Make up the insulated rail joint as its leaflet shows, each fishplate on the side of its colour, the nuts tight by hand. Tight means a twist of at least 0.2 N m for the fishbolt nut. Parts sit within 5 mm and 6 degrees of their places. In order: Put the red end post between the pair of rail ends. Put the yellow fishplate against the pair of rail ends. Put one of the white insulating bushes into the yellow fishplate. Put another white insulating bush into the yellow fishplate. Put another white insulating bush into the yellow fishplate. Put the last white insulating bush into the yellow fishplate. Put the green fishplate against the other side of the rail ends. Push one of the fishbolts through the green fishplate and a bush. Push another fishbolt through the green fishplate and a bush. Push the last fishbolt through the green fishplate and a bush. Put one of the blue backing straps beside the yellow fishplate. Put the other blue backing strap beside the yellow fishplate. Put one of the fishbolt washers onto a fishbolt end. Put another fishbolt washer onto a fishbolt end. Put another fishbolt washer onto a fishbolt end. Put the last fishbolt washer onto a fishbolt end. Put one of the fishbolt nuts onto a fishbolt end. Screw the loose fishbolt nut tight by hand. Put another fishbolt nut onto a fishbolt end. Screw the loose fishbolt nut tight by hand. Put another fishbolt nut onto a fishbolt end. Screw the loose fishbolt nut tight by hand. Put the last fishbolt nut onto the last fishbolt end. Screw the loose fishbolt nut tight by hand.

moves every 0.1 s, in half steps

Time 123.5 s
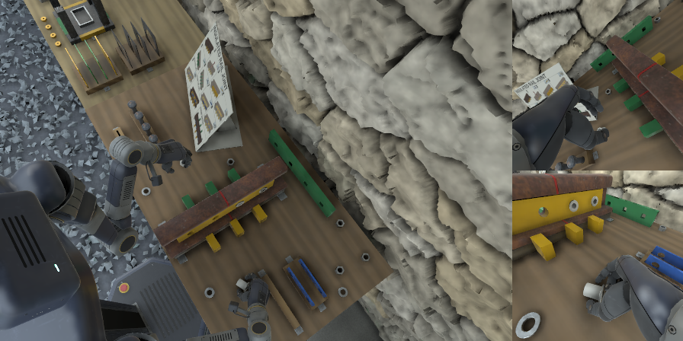C566 R512814282457587526552500586021t515521624i515573625m506544574r490541566l479539559e449772228 L456764369500600500417500444032t515477624i523430625m507429625r490460566l479461559e414771312

hold
Rt501504500i500496500
hold
hold
Rt500503500i500496500
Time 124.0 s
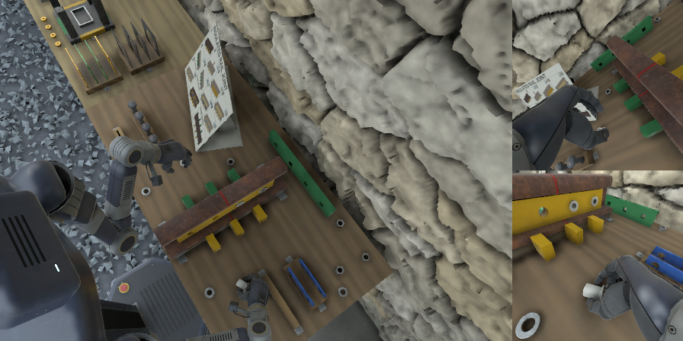C566 R512814282457587526552500586016t515525624i515570625m506544574r490541566l479539559e449772228 L456764369500600500417500444032t515477624i523430625m507429625r490460566l479461559e414771312

hold
Rt500503500i500496500
Rt500503500i500496500
Ri500496500
Rt500499500i500499500
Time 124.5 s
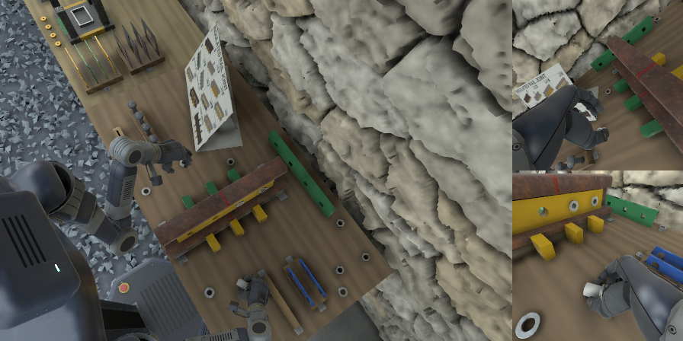C566 R512814282457587526552500586011t515528624i515566625m506544574r490541566l479539559e449772228 L456764369500600500417500444032t515477624i523430625m507429625r490460566l479461559e414771312

Rt500507498i501493498m500500499r500500499l500500499
Rt501516495i502485495m500500497r500500497l500500497
Rt502521493i503481493l501500497
Rt502519494m500500497r500500497
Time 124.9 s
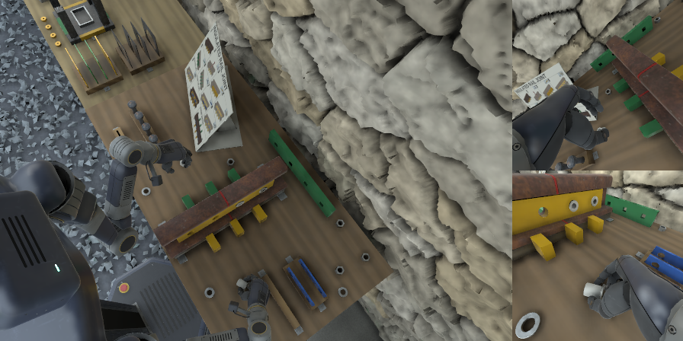C566 R513814282457587526552500586009t515529623i516564625m506544572r490541564l479539557e449772228 L456764369500600500417500444032t515477624i523430625m507429625r490460566l479461559e414771312

Rt502519494m500500497r500500497l501501498
Rm500500497l500500498
Rm500500497r500500497l500500498
Rm500500497l500500498
R498486500t503519494m500500497r500500497l500501498
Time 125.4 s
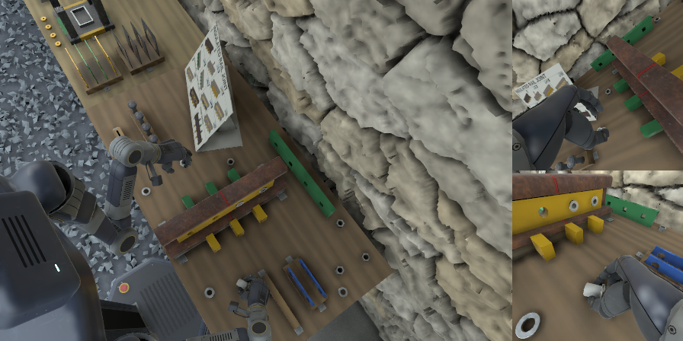C566 R512814282457587526552500586009t515529623i516564625m506544567r491541560l479539554e449772228 L456764369500600500417500444032t515477624i523430625m507429625r490460566l479461559e414771312

R496466502
R488450521500506500500m500500497r499501498l500501498
R473446555500516500500
R462452580500522500500
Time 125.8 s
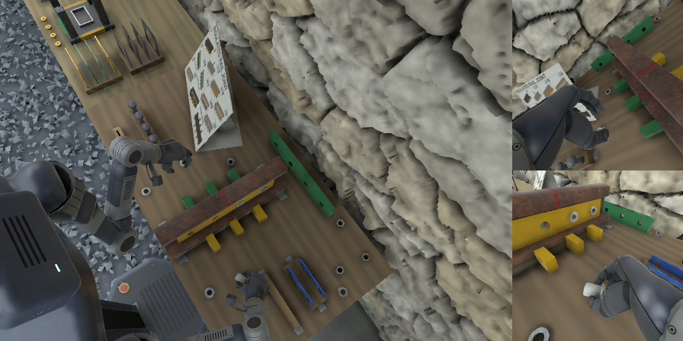C566 R510805288459587528557500582009t515530624i516564625m506544564r490541557l479541552e447771225 L456764369500600500417500444032t515477624i523430625m507429625r490460566l479461559e414771312

R455466589500524502500m500501499r500501499l500501499
R453478593502524502500
R455484595502526500500
R455488595502528500500
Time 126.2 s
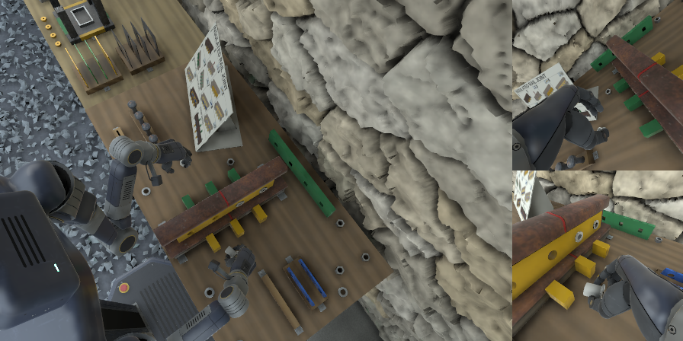C566 R501799309464587535571501571009t515530624i516564625m506545563r490542556l478542551e446770220 L456764369500600500417500444032t515477624i523430625m507429625r490460566l479461559e414771312

R453490595502528500500
R458490585502524502500
R468490565502518500500
R482494540500512500500
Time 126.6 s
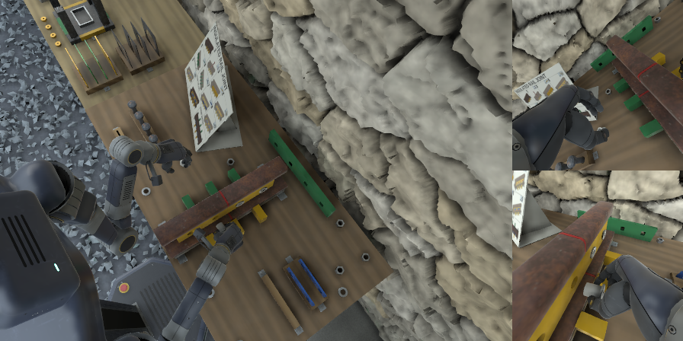C566 R492797328471586542582500558009t515530624i516564625m506545563r490542556l478542551e452771222 L456764370500600500417500444032t515477624i523430625m507429625r490460566l479461559e414771312

hold
R498498500
hold
R498500498502500500500
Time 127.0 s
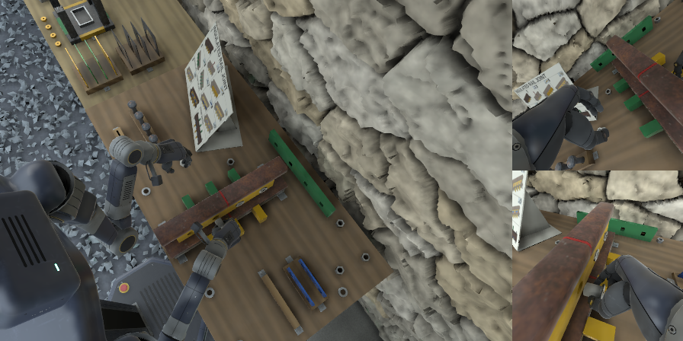C566 R492797330471586542583500556009t515530624i516564625m506545563r490542556l478542551e453772223 L456764369500600500417500444032t515477624i523430625m507429625r490460566l479461559e414771312

hold
hold
R498498500491500495500
R494498505483500490500
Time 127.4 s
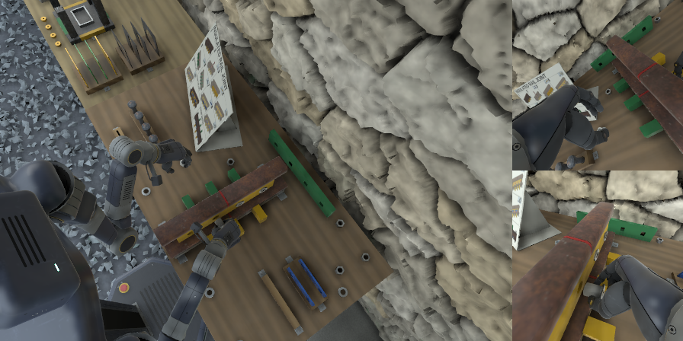C566 R491797330473587541583500556009t515530624i516564625m506545563r490542556l478542551e454772224 L456764369500600500417500444032t515477624i523430625m507429625r490460566l479461559e414771312

R493496509481500488500
R493498509483498490500
R495498507489498493500
R494496505
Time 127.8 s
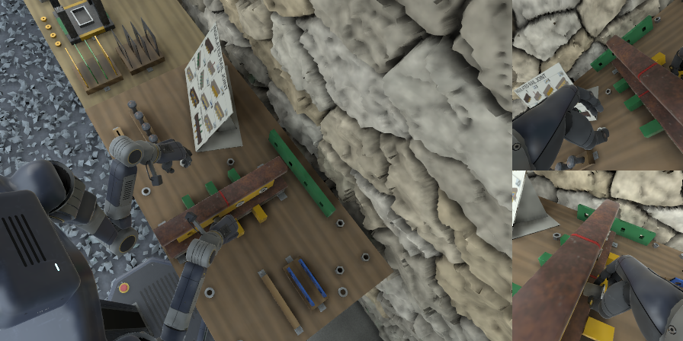C566 R491797332479593530583501556009t515530624i516564625m506545563r490542556l478542551e458772229 L456764370500600500417500444032t515477624i523430625m507429625r490460566l479461559e414771312

R494494501
R498490500504500502500
R500496498513500507500
R500504496521500514500
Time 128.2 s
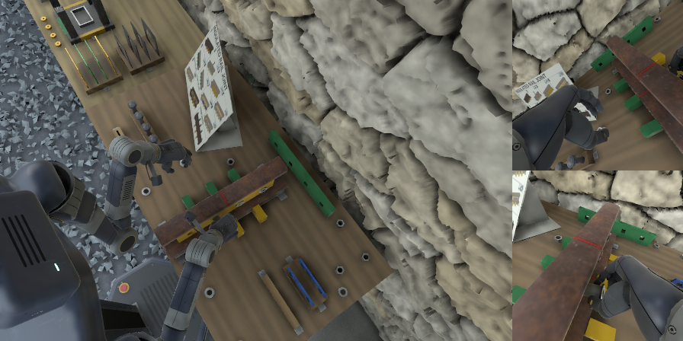C566 R490796332478592532583500556009t515530624i516564625m506545563r490542556l478542551e457772228 L456764370500600500417500444032t515477624i523430625m507429625r490460566l479461559e414771312

R500508498526500518500
R500508500526500518500
R496506502519500512500t504519494r500501499
R494504505511502507500
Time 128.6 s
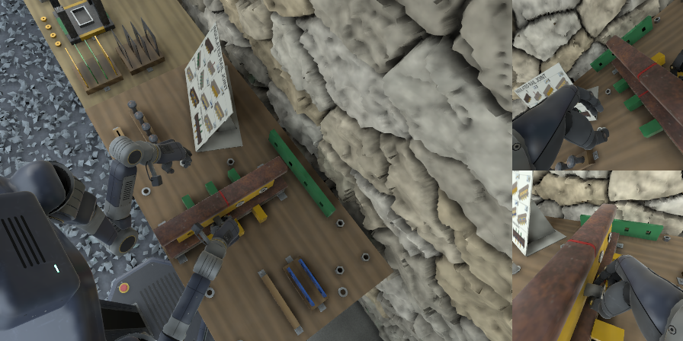C566 R490797333467581548583500556009t515529624i516563625m506545563r490542556l478542551e453772223 L456763369500600500417500444032t515477624i523430625m507429625r490460566l479461559e414771312

R491504509504500504500
R491506513
R491504511
R496500502
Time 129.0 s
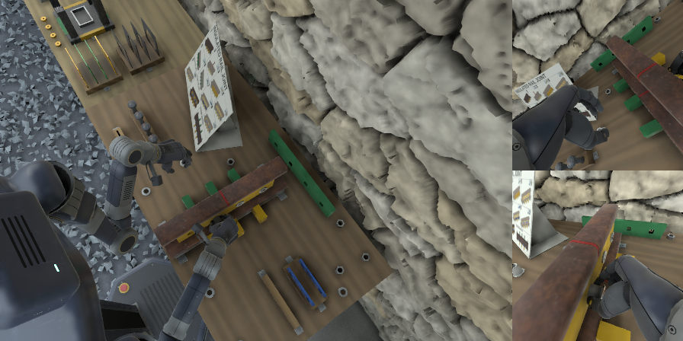C566 R489798334466580550583500556010t517528624i516562624m506545563r490543556l478542551e453772223 L456764369500600500417500444032t515477624i523430625m507429625r490460566l479461559e414771312

hold
hold
Rt501510498i500492498
Rt499500500i500499500
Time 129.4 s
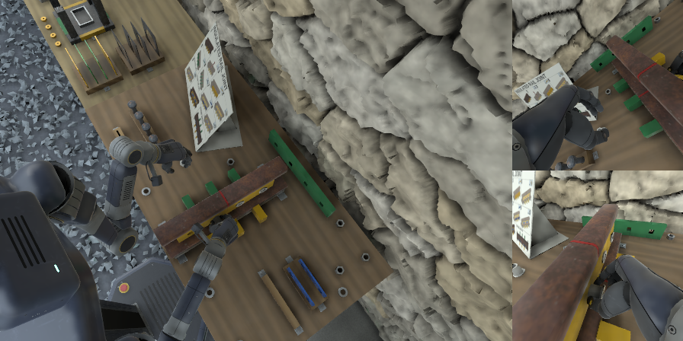C566 R489798334466579550583500556010t516529624i516563624m506545563r490543556l478542551e453772223 L456764369500600500417500444032t515477624i523430625m507429625r490460566l479461559e414771312

Rt500499500i500501500
Rt501498500i501503500
Rt501497500i501504500
Rt500493500i500508501m500499503r500499502l500499501
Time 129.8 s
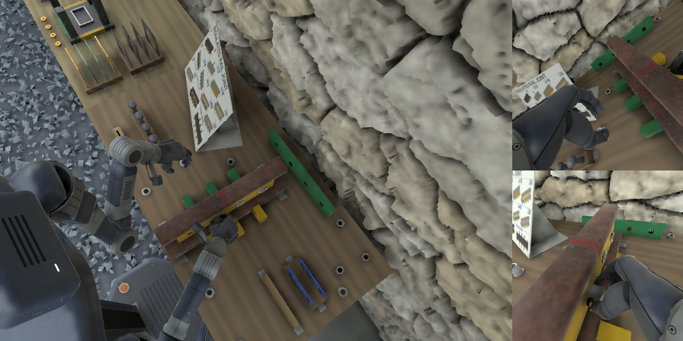C566 R489798334466580550583500556014t516525624i516565624m506545563r490543556l478542551e453772223 L456764370500600500417500444032t515477624i523430625m507429625r490460566l479461559e414771312

Rt500492500i499510501m500499506r500497503l501498505
Rt500495500i499511501m500500506r500498506l500499504
Rt500499500i499509500m500500506r500499504l501498504
Ri499507500m500500505l500499504
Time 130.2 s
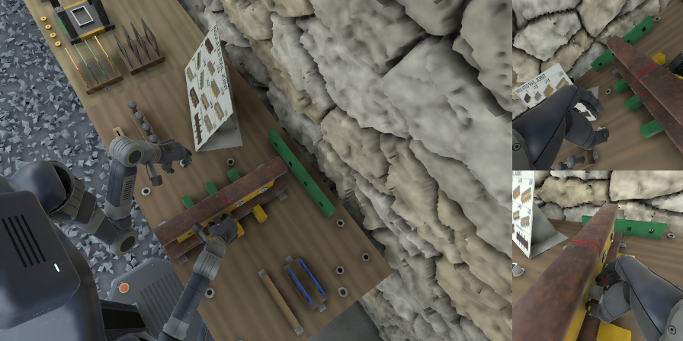C566 R489798334466580550583500556025t515519624i515575625m506544569r490540560l478540555e453772223 L456764369500600500417500444032t515477624i523430625m507429625r490460566l479461559e414771312

R503500494t499500500i499504500m500499504r500500502l501499504
R510500481t500504500i500498500m500500503r500500505
R517500472t500511499i501488499m500500499r500500502l501501500
R519498470t501519496i502480497m500500497r500501498l501501498
